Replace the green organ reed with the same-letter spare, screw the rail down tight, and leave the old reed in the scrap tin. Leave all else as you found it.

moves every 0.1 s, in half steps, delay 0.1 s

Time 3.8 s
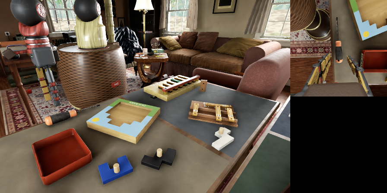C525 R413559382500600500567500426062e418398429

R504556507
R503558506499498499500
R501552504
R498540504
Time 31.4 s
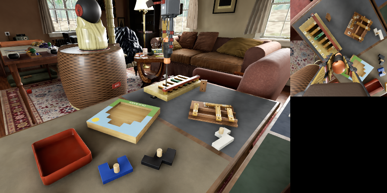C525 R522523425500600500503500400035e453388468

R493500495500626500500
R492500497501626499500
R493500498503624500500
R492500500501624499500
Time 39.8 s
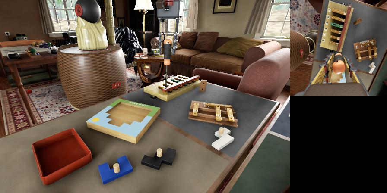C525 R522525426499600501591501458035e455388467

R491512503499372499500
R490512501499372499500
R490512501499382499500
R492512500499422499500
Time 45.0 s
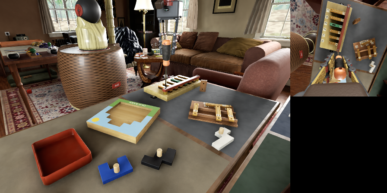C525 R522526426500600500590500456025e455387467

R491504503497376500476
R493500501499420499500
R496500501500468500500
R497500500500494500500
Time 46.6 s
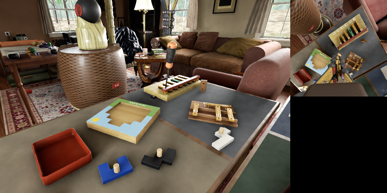C525 R521505424498600503599501514000e447382472

R509500454517564512540
R509500454517568512540
R506502456515566513536
R504506461514560512500
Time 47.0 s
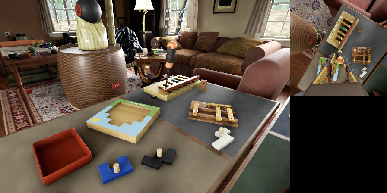C525 R524505415493598516594512468028e455385462

R504514472511548509500
R502524485508534506500
R497532497
R495540507500504500500
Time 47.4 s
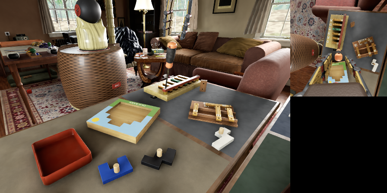C525 R525508409493596526579521442050e461389453

R495542513
R495542513
R495540510500500500500
R495540510
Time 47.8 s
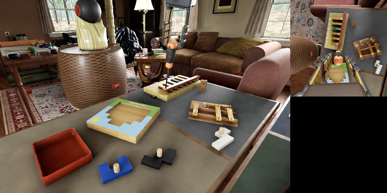C525 R525516412494596525579521442050e463391452

R494536508
R494532508
R494528508
R495524507
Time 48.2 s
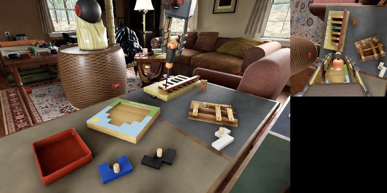C525 R524523414493596526579521442050e465393451

R496518504
R497512503499500499460
R499506501499500499460
R497502500500500500460
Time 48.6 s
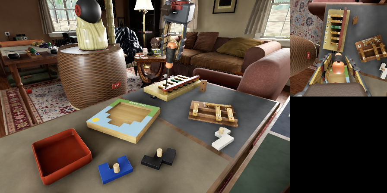C525 R524527414494597525579520442050e466395450

hold
hold
hold
R497500500500500500460
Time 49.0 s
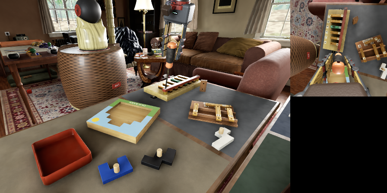C525 R524527414493596526579521442040e466395450

R497502500500500500464
hold
hold
hold
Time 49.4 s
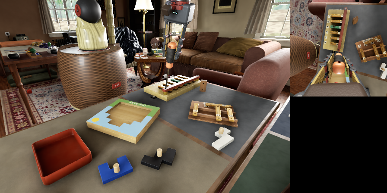C525 R524527414493596526579521442034e466395450

hold
hold
hold
R497500506497500497500
R495500510494500497500
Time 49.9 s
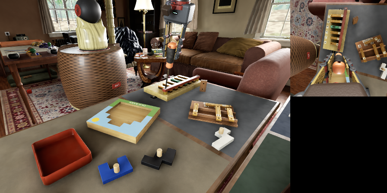C525 R524527414493596526579521442034e466395450

R494498517489500497500
R492498524485500495500
R490498528483500494500
R490498528483500494500
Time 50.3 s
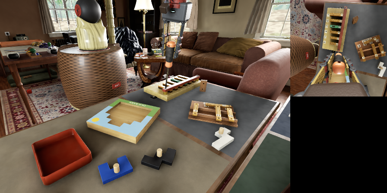C525 R523526418495598518579515441034e463392455

R492498527485500495500
R492496527486500497500
R494492522487500495500
R495484518490500495500
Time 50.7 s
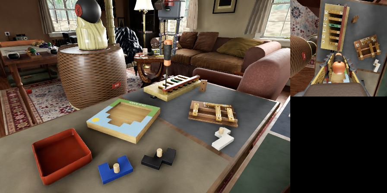C525 R522525423498600505579504439034e457388464

R501478504
R506478492497500500500
R516484477
R522488471
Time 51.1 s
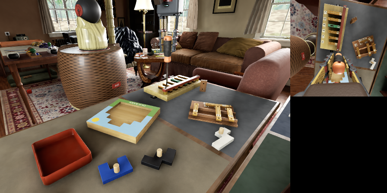C525 R522522425500600500580500439034e454386467

R519492474
R512494483
R503498492
R499498499
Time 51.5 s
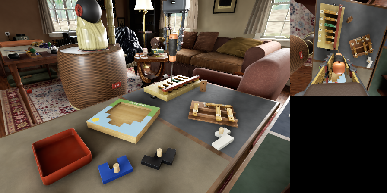C525 R527520420499600500580500439034e457387465

hold
hold
hold
hold
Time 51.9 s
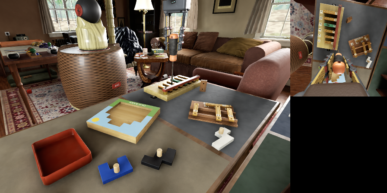C525 R527520419500600500580500439034e457387465

hold
R501500507501516499500
R509500516501534499500
R520500528500560500500
R530498538500580500500
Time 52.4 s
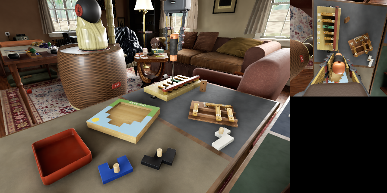C525 R528520421500600500572500431034e457387465

R535500544501596499500
R536500548501602499500
R536500548503606500500
R538498547503606500500
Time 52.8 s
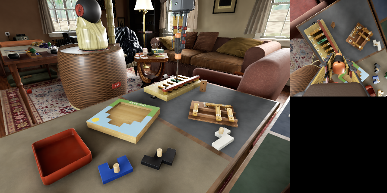C525 R535520430500600499516499401034e460388468

R537498545503606497500
R536500548501606499500
R536500548501606499500
R536500548501606499500
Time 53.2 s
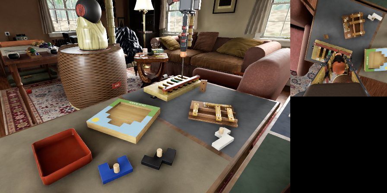C525 R544520439500600500444500417034e465389470

R536498548501606499500
R536498548501606499500
R536498548501606499500
R536500548503606497500
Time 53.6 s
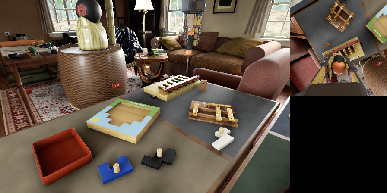C525 R552520450500600500402499478034e469390473

R538498547503606497500
R536498548503606500500
R536498548503604500500
R535502547501602499500
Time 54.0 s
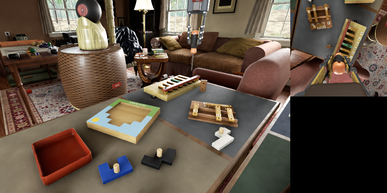C525 R560519460500600500414500552034e474392476

R532504541501594499500
R526508536501582499500
R517510525501556499500
R509510513500530500500
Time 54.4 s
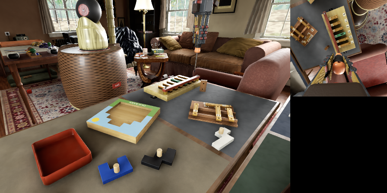C525 R568521469500600500465500594034e479394479

R501506504500512500500
hold
hold
hold
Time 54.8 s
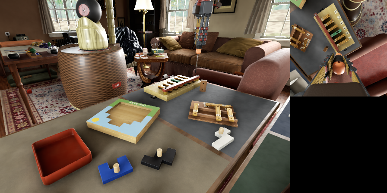C525 R569522470500600500478500598034e481395480

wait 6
R497498500
hold
hold
R510504499500506500500
R521510499501512499500
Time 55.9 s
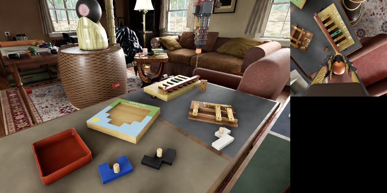C525 R569522470500600500478500598034e481395480

R517514501
R504516499
R496514498499500499500
R494514500499492499500
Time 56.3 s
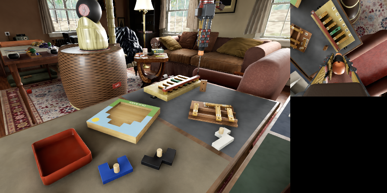C525 R573525470500600501483499599034e485397479

R497510500499452499500
R497506497500408500500
R497506497500384500500
R497506497499378499500
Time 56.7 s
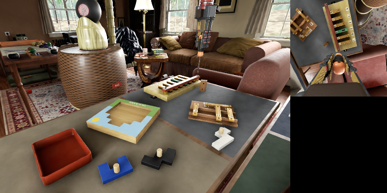C525 R573526470500600500444500583034e485398479

R497504497499376499500
R497502497499376499500
R499502496499378499500
R499502496499378499500
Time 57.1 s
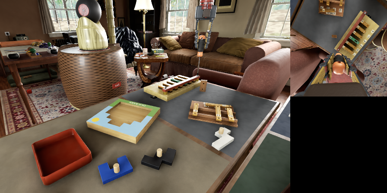C525 R573526470500600500400500509034e486398479

R500502497499378499500
R499502499497378497500
R500502500497378497500
R500502500497378497500
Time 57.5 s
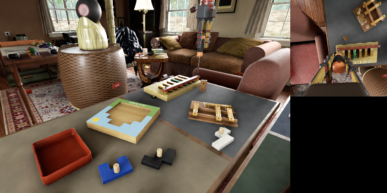C525 R573526469500600501429500430034e486399479

R501502501499378499500
R501502501499378499500
R500502503497378497500
R499502501499376496500
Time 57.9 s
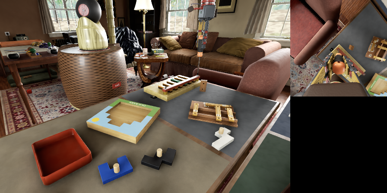C525 R574526470499600501508501400034e487399479

R499502501499376496500
R499502501500378497500
R498502504497378497500
R497502503497378497500
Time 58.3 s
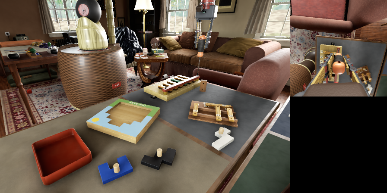C525 R574526470499600501582501443034e487399479

R496502504499378496500
R496502501500378497500
R494502503500378497500
R494502503500378497500
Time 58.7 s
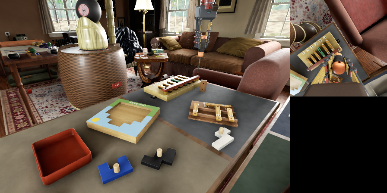C525 R573526471499600500596501526034e486399479

R494502503500378497500
R494500500499386499500
R494492500500426497500
R494482500501478499500
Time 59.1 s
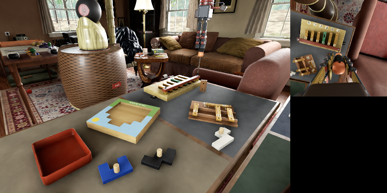C525 R573526471500600500546500589034e486399480

R499480501501544499500
R500490500500592500500
R500498500501616501500
R501500499501620501500
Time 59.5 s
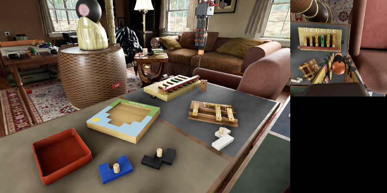C525 R573524471500600500576500565034e484397480

R501500499500622500500
R499502499500622500500
R499502499501622499500
R497506497501614499500
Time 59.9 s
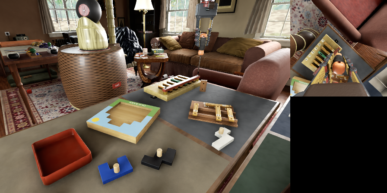C525 R574524471500600500599500484034e485398480

R497512497500574500500
R497516500501520501500
R499510501500456500500
R499504501499408499500
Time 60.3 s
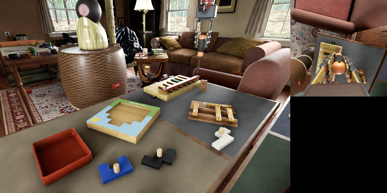C525 R574526470499600500585501448034e486399479

R494502503500382497500
R494502503500376497500
R494502503500376497500
R496502501499378499500
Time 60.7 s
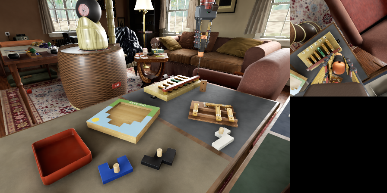C525 R573526471500600500596500527034e486399479

R494502500500378497500
R494502500500386497500
R494502500500426497500
hold
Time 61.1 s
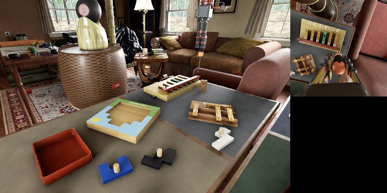C525 R573526471500600500546500589034e486399480

hold
hold
R497492500
R493482498
R476468489501508499500
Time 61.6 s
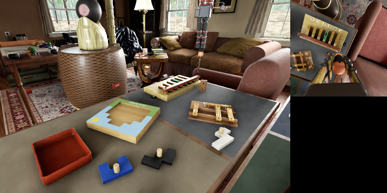C525 R573525471500600500541500591034e485398480

R453464478501518501505
R425472463503530503500
R400488451504540504500
R383498445507546505500
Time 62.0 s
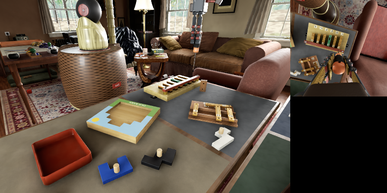C525 R562520465500600502555499584034e477393478

R379500443505548506500
R379502443504550504500
R379504443503550506500
R379502443504548507500
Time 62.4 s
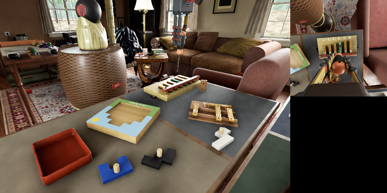C525 R537520454499600506580497559034e461387475

R378500442505548506500
R378502442505550506500
R378502442504550504500
R378502442504550504500
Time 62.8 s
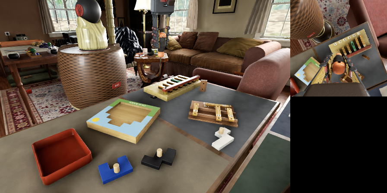C525 R513520442499599511596498528034e446383474

R378502442504548504500
R378502442506548503500
R379502440504548502500
R379504440504550502500
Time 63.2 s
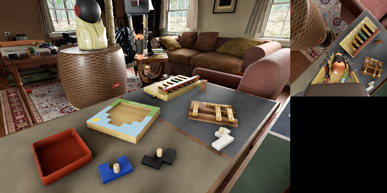C525 R488520430504599516600498493034e435382476

R378504442504550502500
R376502440504548502500
R376502440504548502500
R379502440504550502500
